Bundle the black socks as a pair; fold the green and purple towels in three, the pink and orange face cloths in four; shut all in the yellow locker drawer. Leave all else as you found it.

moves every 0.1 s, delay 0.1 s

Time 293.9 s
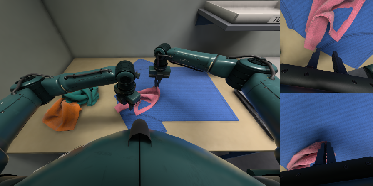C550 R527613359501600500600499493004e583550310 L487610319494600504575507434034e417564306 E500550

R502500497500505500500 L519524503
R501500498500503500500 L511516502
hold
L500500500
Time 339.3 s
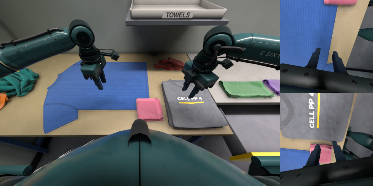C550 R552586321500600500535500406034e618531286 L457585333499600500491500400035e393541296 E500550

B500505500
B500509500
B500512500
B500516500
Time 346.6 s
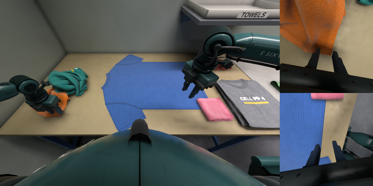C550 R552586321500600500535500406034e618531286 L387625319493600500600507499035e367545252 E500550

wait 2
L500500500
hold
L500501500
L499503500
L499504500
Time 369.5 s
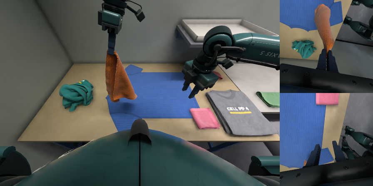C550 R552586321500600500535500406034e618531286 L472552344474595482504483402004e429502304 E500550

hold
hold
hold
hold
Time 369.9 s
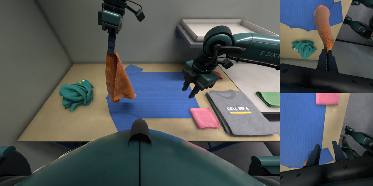C550 R552586321500600500535500406034e618531286 L472552344474595482504483402004e429502304 E500550

hold
hold
hold
hold
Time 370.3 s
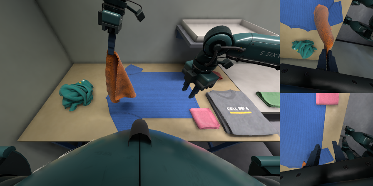C550 R552586321500600500535500406034e618531286 L472552344474595482504483402004e429502304 E500550

hold
hold
hold
hold
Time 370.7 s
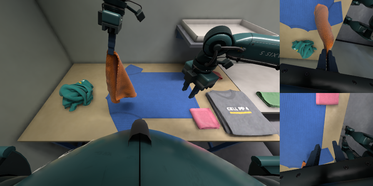C550 R552586321500600500535500406034e618531286 L472552344474595482504483402004e429502304 E500550

hold
hold
hold
hold
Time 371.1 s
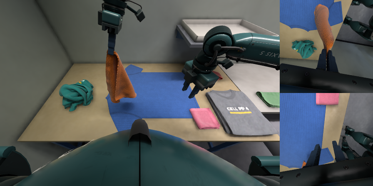C550 R552586321500600500535500406034e618531286 L472552344474595482504483402004e429502304 E500550

hold
hold
hold
hold
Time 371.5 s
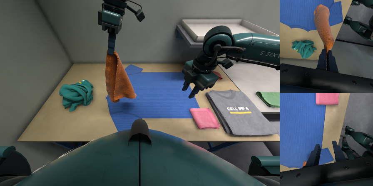C550 R552586321500600500535500406034e618531286 L472552344474595482504483402004e429502304 E500550

hold
hold
hold
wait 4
R497502501500502503500 L501500499500495500500e503494497
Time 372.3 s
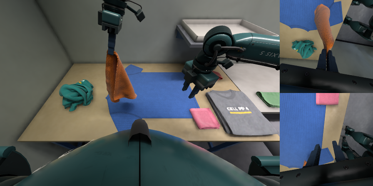C550 R552586321500600500535500406034e618531286 L472552344474595482504483402004e429502304 E500550

R495503501501504507500 L502499499500489500500e505491496
R494504501501505508500 L502498499500486500500
R493504502501504508500 L502499499499487500500
R492504502501504508500 L502500499499487500500
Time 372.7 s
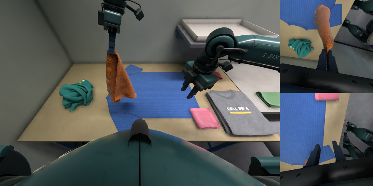C550 R550587321493600501530503405034e620532284 L473552344477595480516483403004e430499303 E500550

R493504502502505509500 L502499499500487500500
R494504502502505509500 L502499498500486500500
R494504502501505508500 L502498499500486500500e501497498
R493504502501504508500 L502499500500487500500
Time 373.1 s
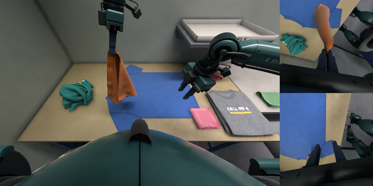C550 R547589322481598504523508403034e622535281 L474551343481595475534483408004e430500304 E500550

R493503502501504508500 L502499500500487500500
R494503501501504509500 L502499499500487500500
R493504501501505509500 L502499499500486500500
R493504502501505508500 L502499499500486500500
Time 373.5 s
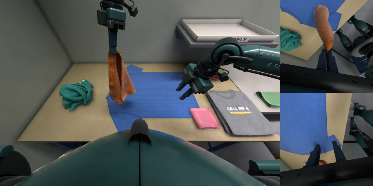C550 R544590323470595506516512402034e624537278 L474551343486595472551483415004e431499303 E500550

R493504502502505508500 L502499499500487500500
R494503502502504508500 L502499500500487500500
R494503502501504508500 L502499499500487500500
R493503503501504509500 L503499499500486500500e499497498
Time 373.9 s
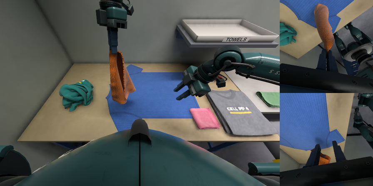C550 R542592323460591511508515401034e626539275 L475550343491595470566483427004e430499303 E500550

R493503502501505509500 L502499500500487500500
R494503502501505508500 L502498500500487500500
R494504502501505508497 L502499500500487500500
R493504502501504508500 L502499500500487500500
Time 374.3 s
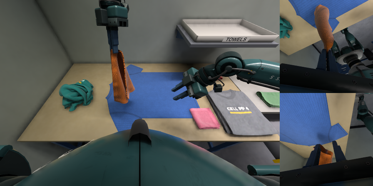C550 R539593325450585515499517401034e627541272 L476550343497595469579484440004e429498302 E500550

R493503502501504508500 L502499500499487500500
R494503502502504508500 L503499499499486500500
R494503502502505509500 L503499500500486500500e497496497
R494503502501505509500 L502499500500487500500
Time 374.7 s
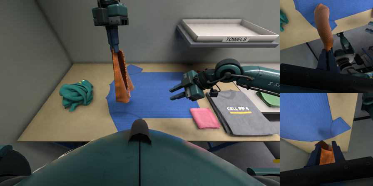C550 R536594325441579520491518402031e628543270 L477550343503595469588483456004e427498302 E500550

R494503502501505508500 L502499500500487500500
R494503503501504508500 L502499500500487500500
R494503502501504508500 L502499500500486500500
R494502502501505508500 L502499500500487500500
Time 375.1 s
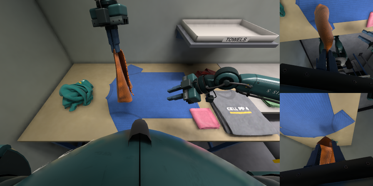C550 R534595326434571525482518403031e629545267 L478549343508595470595484474004e426497301 E500550

R494502502501505509500 L502499500500487500500e492503500
R494503502501504509500 L502499500500487500500
R495503502501504508500 L502499501500486500500e491504499
R494503502502505508500 L503499501500486500500
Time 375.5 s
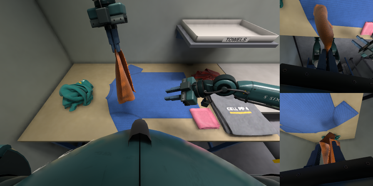C550 R531596327427562531474516405031e630547266 L479549343513595472598484492004e423498300 E500550

R494503503502505508500 L502499500500487500500
R494503502501505508500 L502498500500487500500
R495502502501504508500 L502498500500487499500e491504499
R495502502501504509500 L502499500500487499500
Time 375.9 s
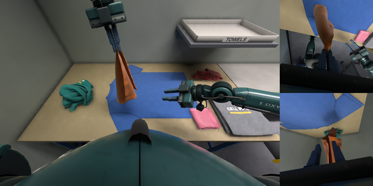C550 R529598328423553537465514407031e630549265 L480548343518595475598484511004e420498299 E500550

R495503503501505509500 L502500501500487500500
R495503503501505508500 L502499501500486500500
R495502503501505508500 L502499501500486500500
R495502503502505508500 L502498501500487500500
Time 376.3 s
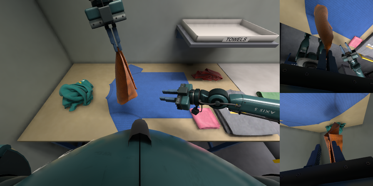C550 R527599329420542543458511410031e629551265 L481548343523595479594484529004e418498299 E500550

R495502502502504508500 L502499501500487500500
R495503502501504508500 L502499500500487500500e492503499
R495502502501505508500 L501499501500487500500
R495503502501505508500 L501499501500487500500
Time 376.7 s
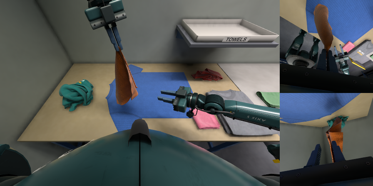C550 R524599330418532548451507413031e628559263 L481548343526595484587484546004e415498297 E500550

R496503502501505508500 L502498501500486500500
R496503503501505509500 L502498500500487500500
R497503502501504508500 L502499501500488500500
R498502501501503505500 L501500501500492500500
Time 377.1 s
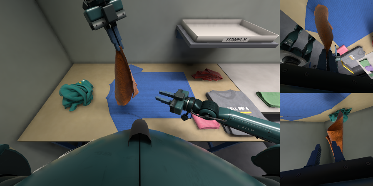C550 R522601331419521555445502417031e625571257 L482547344529595489577484562004e413497296 E500550

hold
hold
hold
hold
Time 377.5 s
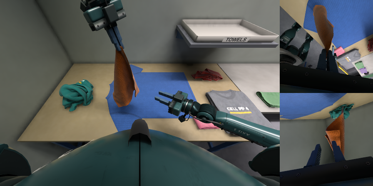C550 R522601331420517557442500418031e624575254 L482547344529595491573484567004e413497295 E500550

hold
hold
hold
hold
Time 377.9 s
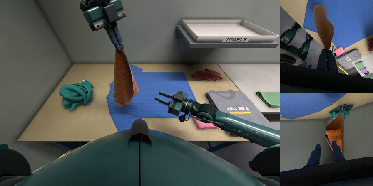C550 R522601331420517557442500418031e624575254 L482547344529595491573484567004e413497295 E500550

hold
hold
hold
hold
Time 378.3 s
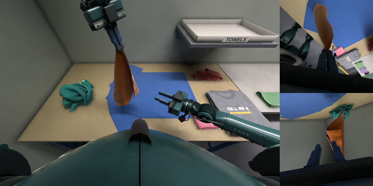C550 R522601331420517557442500418031e624575254 L482547344529595491573484567004e413497295 E500550

hold
hold
hold
hold
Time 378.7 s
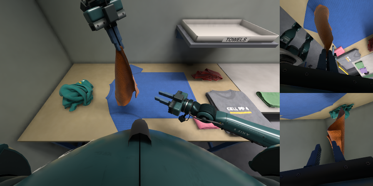C550 R522601331420517557442500418031e624575254 L482547344529595491573484567004e413497295 E500550

hold
hold
hold
hold
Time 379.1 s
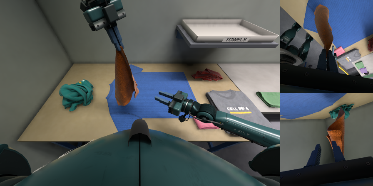C550 R522601331420517557442500418031e624575254 L482547344529595491573484567004e413497295 E500550

hold
hold
hold
hold
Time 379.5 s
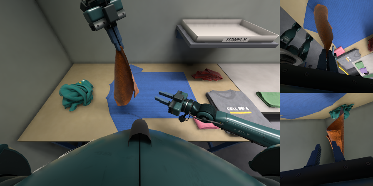C550 R522601331420517557442500418031e624575254 L482547344529595491573484567004e413497295 E500550

hold
hold
hold
hold
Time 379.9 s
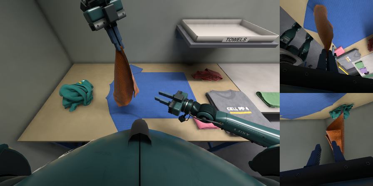C550 R522601331420517557442500418031e624575254 L482547344529595491573484567004e413497295 E500550

hold
hold
hold
R497498504500497500500
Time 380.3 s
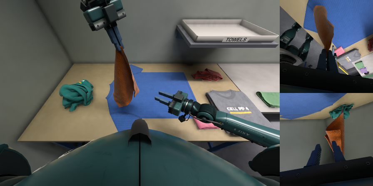C550 R522601331420517557442500418031e624575254 L482547344529595491573484567004e413497295 E500550

R497497509501494500500e505471532
R499497512501493499500e504465535
R498497511501493499500e500467533
R497496514501491499500e496467534
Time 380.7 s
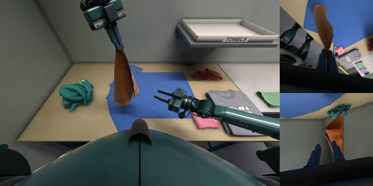C551 R521600334416517552448501415031e625566264 L482547344529595491573484567004e413496295 E500550

R496496516502489499500e491468536
R495497516501487499500
R494497516501487499500
R494497515501488498500e482476531
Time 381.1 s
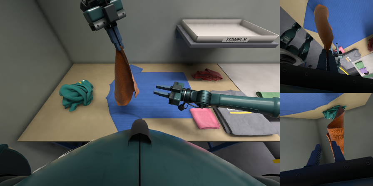C550 R520599340409517539461504408031e622553279 L482547344529595491573484567004e413497295 E500550

R494497514502488498500e481480528
R494497513502487498500e480483526
R493498512501487499500e478488525
R493498512501488499500
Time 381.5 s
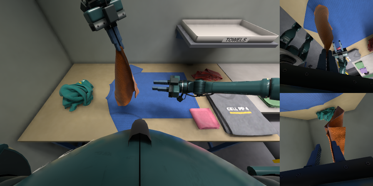C550 R517598346404519522479507402031e614545290 L482547344529595491573484567004e413497296 E500550

R493499511502488499500
R493499510502488499500
R493499509502488499500
R493500509501489499500
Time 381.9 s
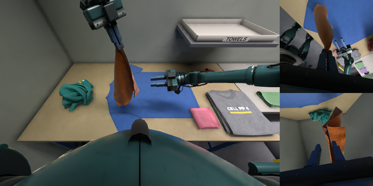C550 R515596351402520505497509400031e605541299 L482547344529595491573484567004e413496295 E500550

R492501509501491499500
R490501508501493500500
R488501507501493500500
R486501507501493500500
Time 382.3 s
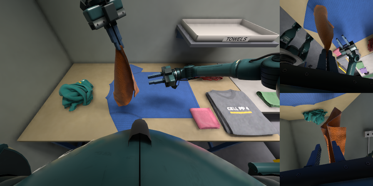C550 R511597354403521492511511401031e596542305 L482547344529595491573484567004e413496295 E500550

R484501506501493500500
R482502505501494500500
R481502505501494500500
R481502504501493501500
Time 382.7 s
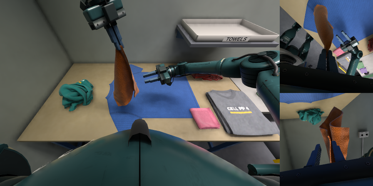C550 R505597357404521482521512403031e586545310 L482547344529595491573484567004e413496295 E500550

R483502503501494501500
R490502502
hold
R501500500
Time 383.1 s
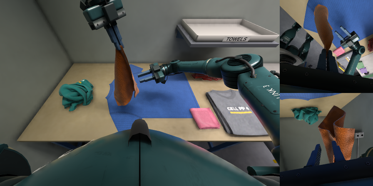C550 R499598358405521475528514405031e576549312 L482547344529595491573484567004e413496295 E500550

hold
hold
hold
hold
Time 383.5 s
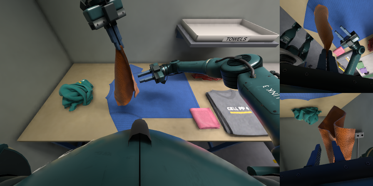C550 R499598358405521475528514405031e576549312 L482547344529595491573484567004e413496295 E500550

R501500501
hold
R500500500
hold
